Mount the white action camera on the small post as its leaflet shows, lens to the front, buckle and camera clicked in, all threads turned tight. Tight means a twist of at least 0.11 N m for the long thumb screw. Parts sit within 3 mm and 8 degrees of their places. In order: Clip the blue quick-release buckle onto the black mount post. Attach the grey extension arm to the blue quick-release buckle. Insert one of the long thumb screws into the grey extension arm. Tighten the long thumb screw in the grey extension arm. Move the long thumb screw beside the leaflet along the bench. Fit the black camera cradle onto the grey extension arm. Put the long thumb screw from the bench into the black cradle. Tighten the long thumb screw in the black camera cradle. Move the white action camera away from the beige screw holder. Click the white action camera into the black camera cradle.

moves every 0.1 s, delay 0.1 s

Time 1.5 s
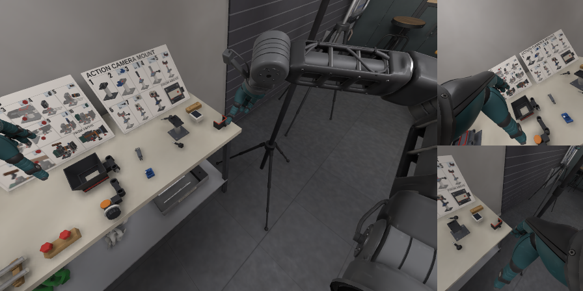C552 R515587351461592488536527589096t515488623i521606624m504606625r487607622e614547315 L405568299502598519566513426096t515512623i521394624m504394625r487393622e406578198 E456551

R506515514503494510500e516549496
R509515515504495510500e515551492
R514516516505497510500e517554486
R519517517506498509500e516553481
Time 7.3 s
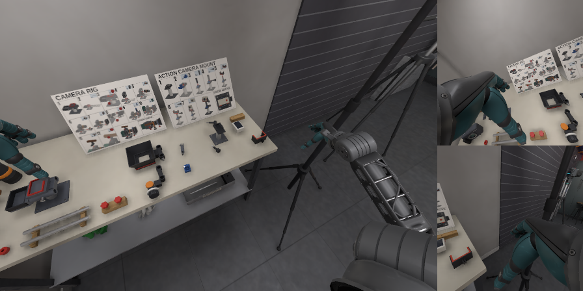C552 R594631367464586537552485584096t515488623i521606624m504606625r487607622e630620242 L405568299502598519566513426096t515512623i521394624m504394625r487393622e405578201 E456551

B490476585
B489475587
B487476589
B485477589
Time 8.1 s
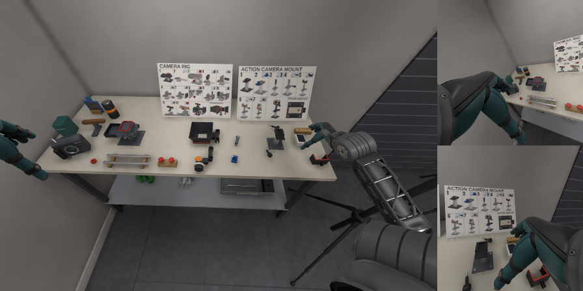C552 R594631367464586537552485584096t515488623i521606624m504606625r487607622e630620246 L405568299502598519566513426096t515512623i521394624m504394625r487393622e406578198 E456551

B483486575
B483488570
B485489564
B487491557
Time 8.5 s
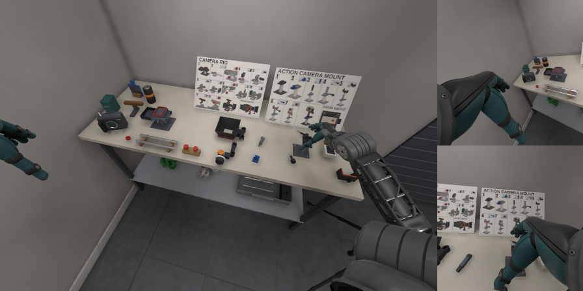C552 R594631367464586537552485584096t515488623i521606624m504606625r487607622e630620244 L405568299502598519566513426096t515512623i521394624m504394625r487393622e405578202 E456551

B488494549
B490496541
B492496534
B494497525
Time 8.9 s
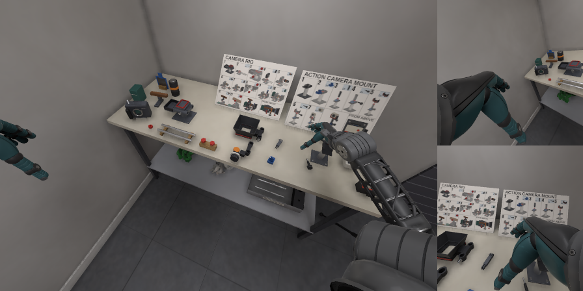C552 R594631367464586537552485584096t515488623i521606624m504606625r487607622e630620245 L405568299502598519566513426096t515512623i521394624m504394625r487393622e405578200 E456551

B496498516
hold
hold
hold
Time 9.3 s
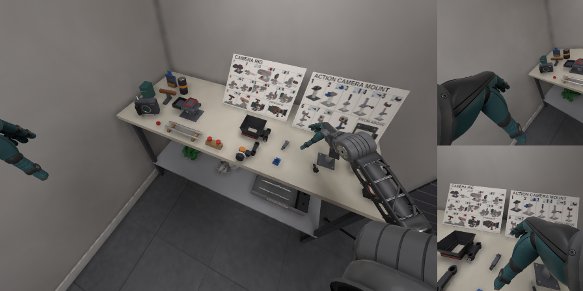C552 R594631367464586537552485584096t515488623i521606624m504606625r487607622e630620246 L405568299502598519566513426096t515512623i521394624m504394625r487393622e406578198 E456551

hold
hold
E492499
E469496
E435492
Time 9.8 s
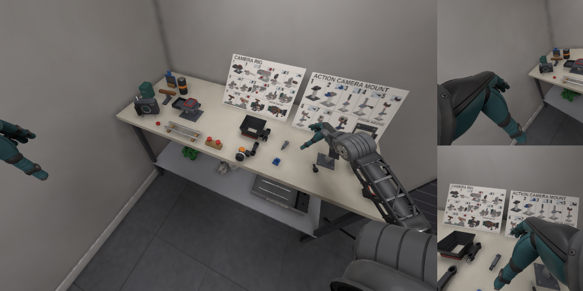C552 R594631367464585537551485585096t515488623i521606624m504606625r487607622e630620246 L405568299501598519566513426096t515512623i521394624m504394625r487393622e406578198 E456551

E402488
E380485
E377484
E391486
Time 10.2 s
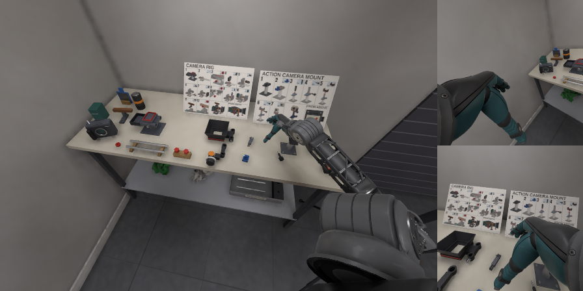C549 R545632388454585524522485596096t515488623i521606624m504606625r487607622e618621285 L388569263495598518586513451096t515512623i521394624m504394625r487393622e421579169 E437549

E423490
hold
hold
hold
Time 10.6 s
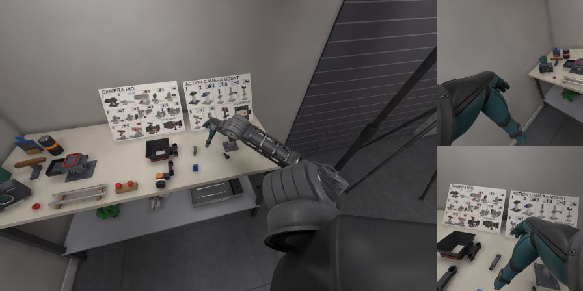C546 R483633392448585505484485598096t515488623i521606624m504606625r487607622e589622323 L383570218489598515598513486096t515512623i521394624m504394625r487393622e449580142 E415546

hold
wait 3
Rm500498500
Ri498500500m500481499r500489501
Ri496500500m500456485r500458494
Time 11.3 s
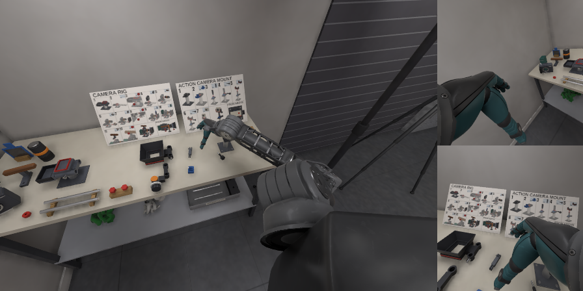C546 R479633392448585504482485597096t515488623i521606624m504606625r487607622e587622325 L383570215489598515598513488096t515512623i521394624m504394625r487393622e451580141 E414546

Ri495500500m502444462r502436467
Rm502458456r503448447
Ri498500500m502481468r502476456
Rr501496478
